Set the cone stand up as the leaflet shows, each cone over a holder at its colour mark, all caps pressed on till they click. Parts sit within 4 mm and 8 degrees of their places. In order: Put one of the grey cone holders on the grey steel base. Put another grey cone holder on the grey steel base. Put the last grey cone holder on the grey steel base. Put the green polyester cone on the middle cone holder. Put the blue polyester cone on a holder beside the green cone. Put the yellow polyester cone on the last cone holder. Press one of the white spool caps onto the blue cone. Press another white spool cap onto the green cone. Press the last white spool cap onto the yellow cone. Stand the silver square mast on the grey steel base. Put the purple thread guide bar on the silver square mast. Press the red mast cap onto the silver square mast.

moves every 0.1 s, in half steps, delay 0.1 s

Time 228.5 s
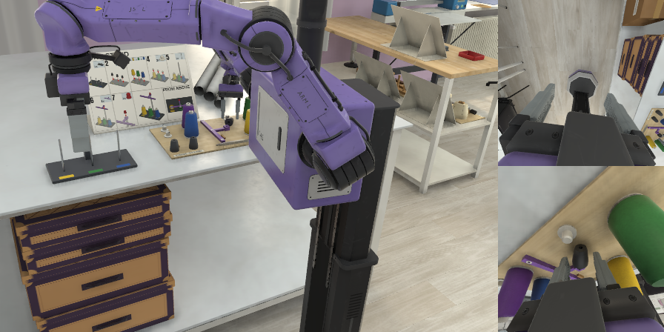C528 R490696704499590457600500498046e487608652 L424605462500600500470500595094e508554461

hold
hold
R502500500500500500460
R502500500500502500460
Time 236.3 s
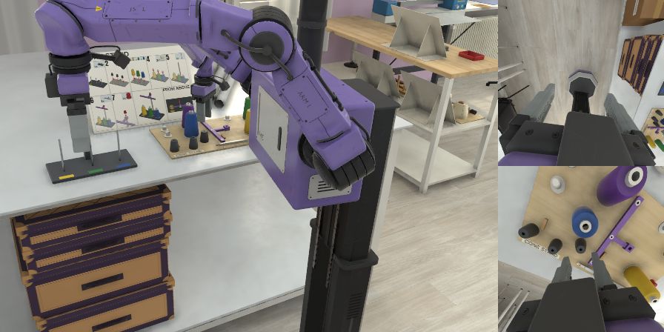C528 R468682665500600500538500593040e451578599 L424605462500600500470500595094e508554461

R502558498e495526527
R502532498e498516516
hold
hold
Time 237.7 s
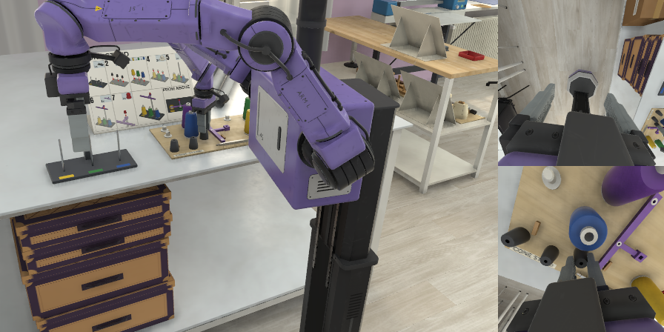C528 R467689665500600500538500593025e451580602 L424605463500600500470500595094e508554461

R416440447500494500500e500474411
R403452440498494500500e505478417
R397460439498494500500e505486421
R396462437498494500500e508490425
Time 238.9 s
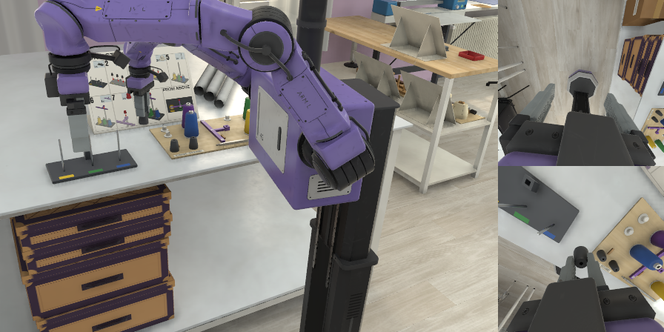C528 R417663633501600500528500596025e455574567 L424605462500600500470500595094e508554461

R394484435498494500500e489520493
R392496436498494500500
R394510435498494500500
R399516439500494502500
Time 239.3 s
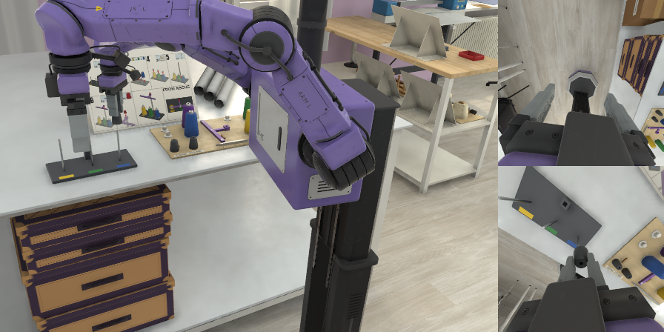C528 R398660621501600500524500597025e453577565 L424605462500600500470500595094e508554461

R418516451
R440514464500496502500e483532508
R468508479e488522503
R487504491
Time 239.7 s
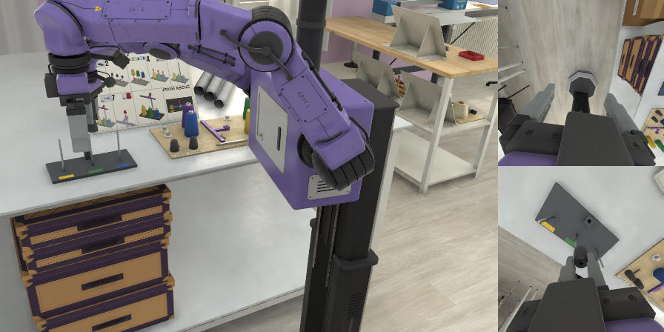C528 R382662611501600500521500598025e449583567 L424605462500600500470500595094e508554461

hold
hold
hold
hold
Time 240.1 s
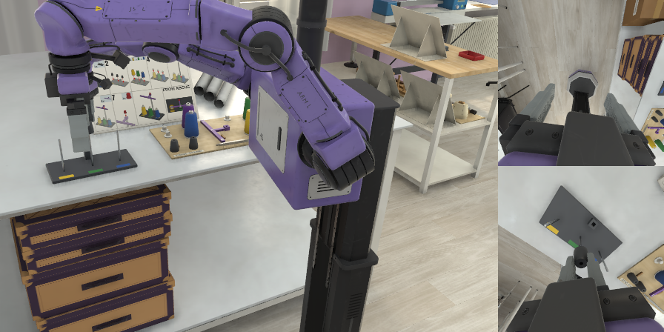C528 R380663610500600500521500598025e448585567 L424605462500600500470500595094e508554461

R500508500
R502518498500500502500
R502530498
R502538498
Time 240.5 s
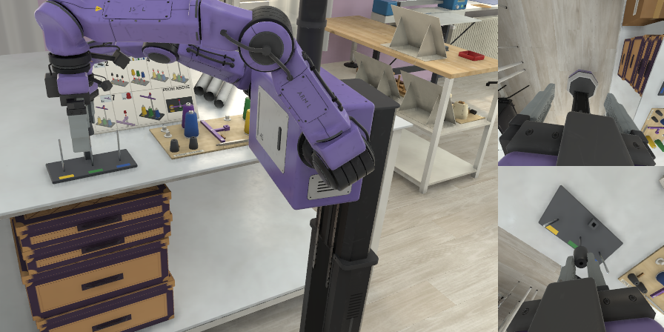C528 R380665610500600500521500598025e448585567 L424605462500600500470500595094e508554461

R500554500
R500570500
R500580500e484546500
R500584500
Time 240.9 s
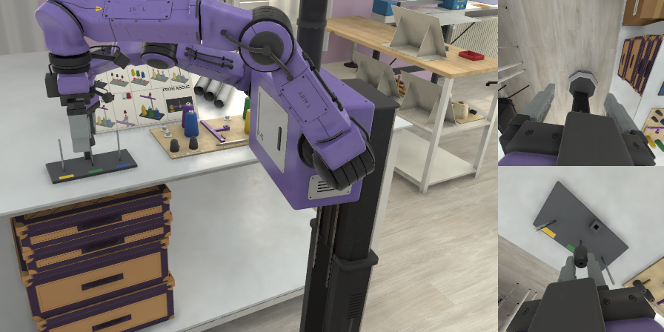C528 R380675610500600500521500598025e447589567 L424605462500600500470500595094e508554461

R500578500
R500568500
R500552500
R502538500
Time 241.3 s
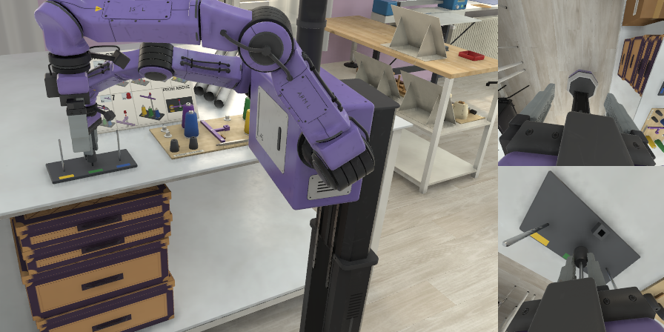C528 R380689610500600500521500598025e444597568 L424605462500600500470500595094e508555461

R502520500
R500508500
hold
hold
hold
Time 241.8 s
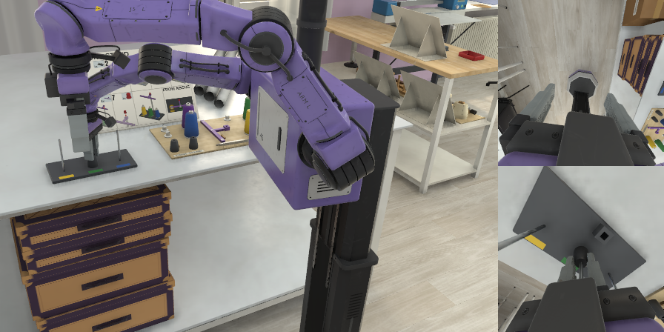C528 R380693610499600500521500598025e443600568 L424605462500600500470500595094e508555461

R500500500500500500514
hold
hold
hold
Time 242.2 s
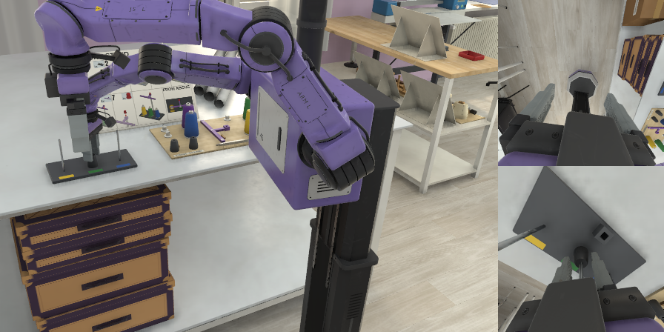C528 R380693610499600500521500598039e443600568 L424605462500600500470500595094e508555461

R502494500
R508470499
R518440498e516458478
R545420493e528438459
R573414490
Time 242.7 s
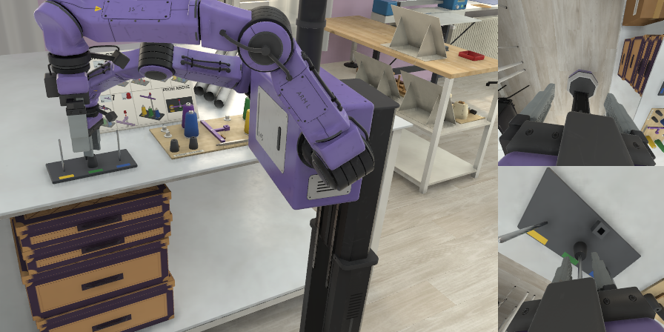C528 R382686610499600500521500598039e444597567 L424605463500600500470500595094e508555461

R593416490
R602420495
R608432508
R611446524e556418494
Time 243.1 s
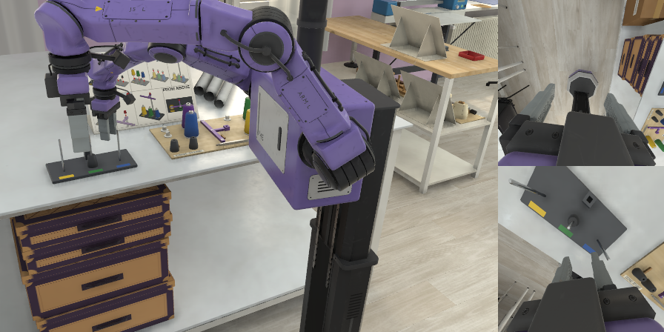C528 R399671609498600500521500598039e453582557 L424605462500600500470500595094e508554461

R611466542e546424519
R611486558e532442531
R608504570e514466535
R603514577e500480540
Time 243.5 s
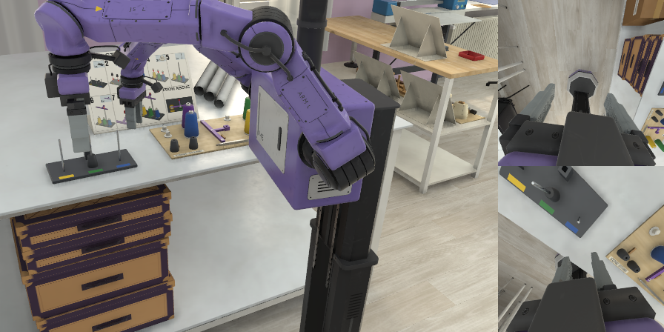C528 R418666617498600500521500598039e462569558 L424605462500600500470500595094e508554461

R599518579e493486549
R600520581e490488555
R602520581e489492562
R602520581
